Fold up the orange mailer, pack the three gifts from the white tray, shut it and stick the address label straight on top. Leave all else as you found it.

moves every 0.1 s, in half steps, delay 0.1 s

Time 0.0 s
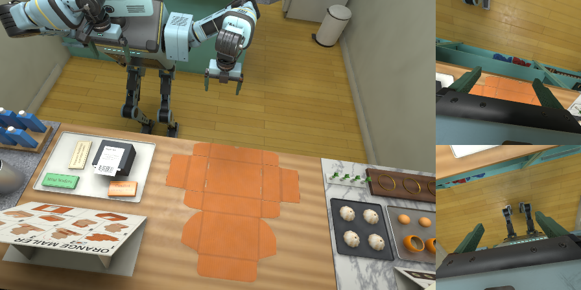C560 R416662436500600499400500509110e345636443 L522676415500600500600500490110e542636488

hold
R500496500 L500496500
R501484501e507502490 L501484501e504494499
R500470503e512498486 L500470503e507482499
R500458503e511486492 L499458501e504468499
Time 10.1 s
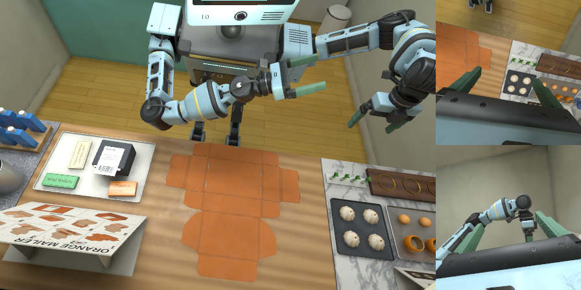C560 R582608378589454501491482402110e466670379 L633645356500600501599500488110e655607428

R504558550411496500500
R503576558409490504500e487490498
R500592566411486506500e490492498
R495604575412480510500e490490498
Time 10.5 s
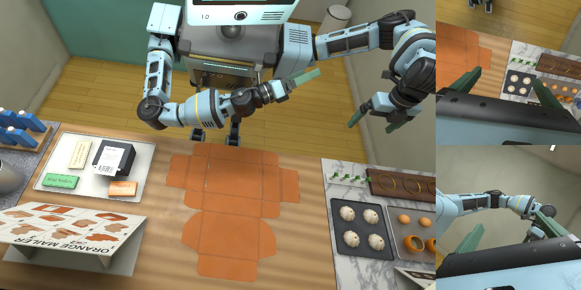C560 R583622390588466533494423436110e463669378 L633645356500600501599500488110e655607428

R485608582415472513500e494482497
R475612583419466517500e497476497
R465614576422464520500e497478497
R455614563425464523500e500474497
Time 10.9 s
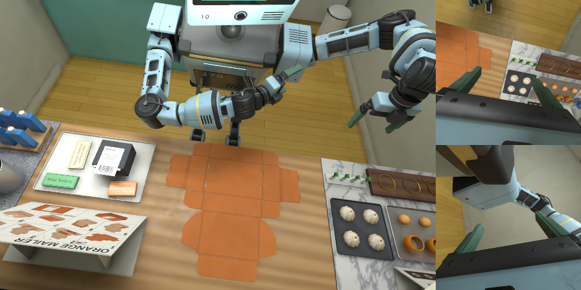C560 R579647407579506561511401496110e461666378 L633644356500600501599500488110e655607428

R450614546428464523500e503476497
R444610526430466526500e503474497
R442602506435468527500e503474497
R441592488437472527500e504474499
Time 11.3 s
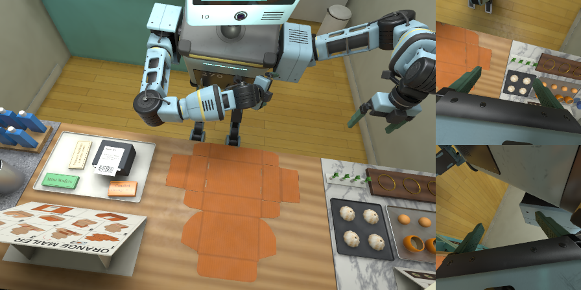C560 R569669415560548564520414546110e461661377 L633645356500600501599500488110e655607428

R441582474439474526500e501476499
R444570462442478526500e501478499
R445558455446482528500e506484500
R448544450450484526500e506484500
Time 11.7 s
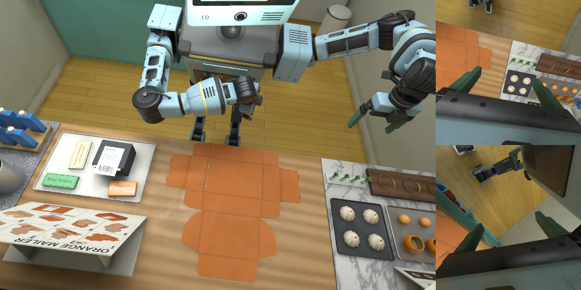C560 R555689409533587538522454586110e461656377 L633645356500600501599500488110e655608428

R451534450453486523500e503484500
R455524448457488522500e503488500
R460514450462490521500e503490500
R464510454464492518500e500492500
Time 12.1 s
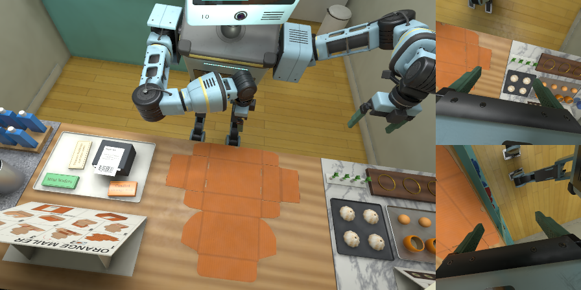C560 R544696397514599508517490598110e462653377 L633645356500600501599500488110e655607428

R468504459470494515500e500494500
R474500464474494514500e503496500
R476498470476496512500e503498500
R481496474479498510500e500496500
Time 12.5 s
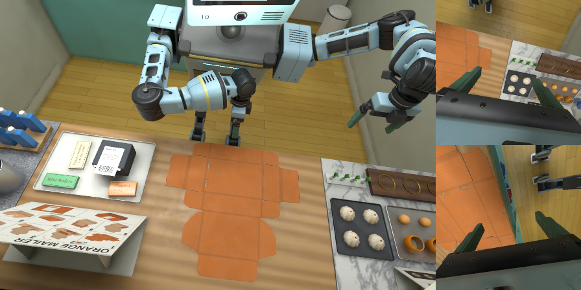C560 R538696388503599485512514598110e462652377 L633645356500600501599500488110e655607428

R485496479484498507500e497498500
R487496484487498507500e500498500
R490498490491500506500e500496500
R494498494494500503500
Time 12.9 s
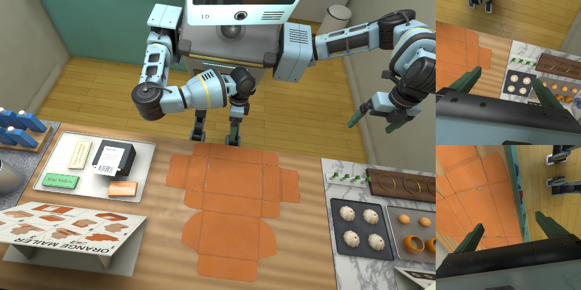C560 R534695384498597474510526596110e462652377 L633645356500600501599500488110e655607428

hold
hold
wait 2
L497500503501502501500
L494498506503506503500
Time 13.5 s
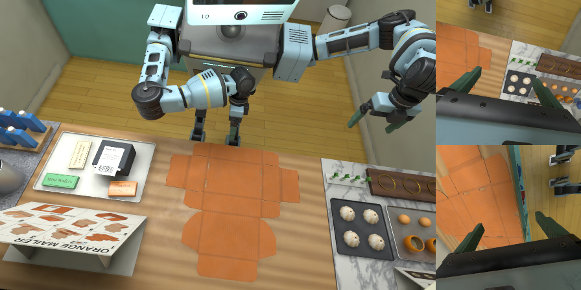C560 R534695383497596472510528596110e461651377 L633645356500600501599500488110e655607428

L490498507503508503500
L487498510503510506500
L484496513506514509500e497498503
L481494515507518510500e494492503
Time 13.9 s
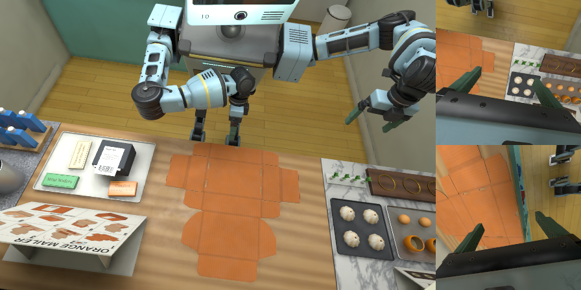C560 R534695383497596472510528596110e461651377 L630644358496600503598505481110e656608428

L477492519507520510500e497494503
L474490522508524511500e497494503
L471490525510528516500e496494504
L470488526510530519500e496494504
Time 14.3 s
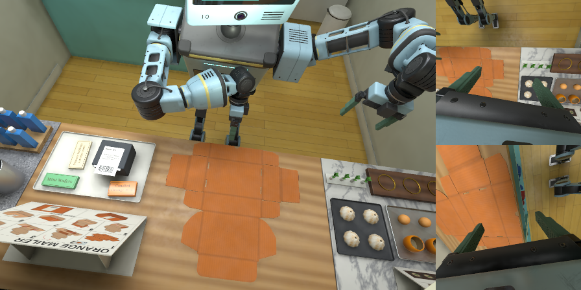C560 R534695383497596472510528596110e462651377 L625642363489599510593514465110e655606429

L468484531508532520500e497494506
L467482532507534521500e497494506
L466482533507536524500e497494506
L466484531505538526500e497494506
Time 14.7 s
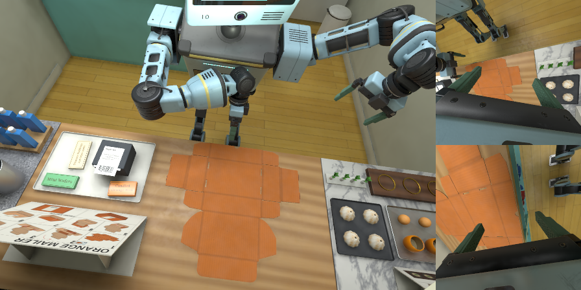C560 R534695383497596472510528596110e462651377 L618639369477595520577531445110e654605430

L470486526501538527500e500498506
L476496518495536530500e507506507
L490520498484530529500e517520509
R501500499 L510552468471520522500e530538510
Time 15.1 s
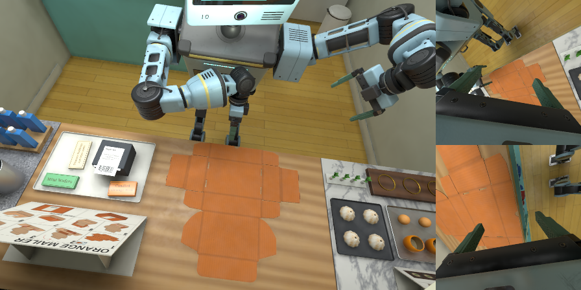C560 R534695383497596472510528596110e462651377 L612637374464589527551543425110e654605431

L528578440462508512500e535552508
L536590426458500502500e537560506
L538592421456498498500e534564503
L535590421455500497500e531566503
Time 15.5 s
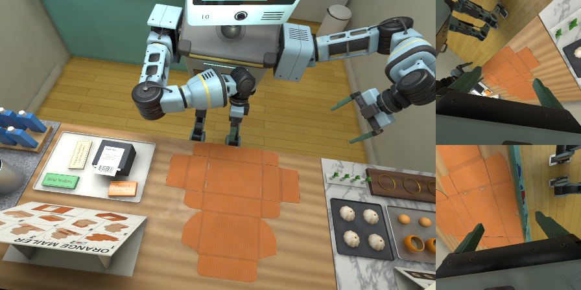C560 R534695383497596472510528596110e462651377 L618654361459591503543523413110e661615433

L529586421452502494500e528570500
L521582418451506492500e525572498
L510576418448508492500e521574496
L497568419445512492500
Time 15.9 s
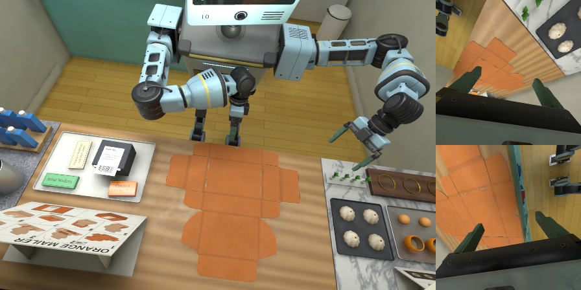C560 R534695383497596472510528596110e462651377 L623671346461589476541493409110e667630433

L481558423442516492500
L466546427441520494500
L447532434438524493500
L433516440435524493500e497580483
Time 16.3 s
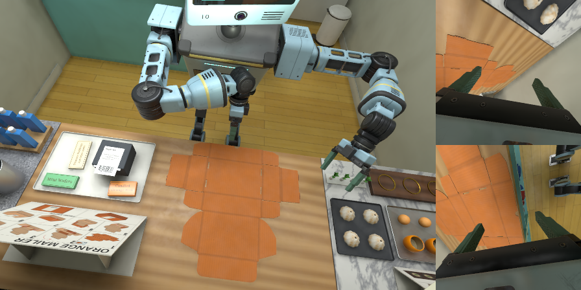C560 R534695383497596472510528596110e462651377 L619685327460571442526448418110e670648431

L424496448434524495500e492582480
L419476456432522496500e489572480
L423460464432518499500e486564480
L430444471434518500500e482556476
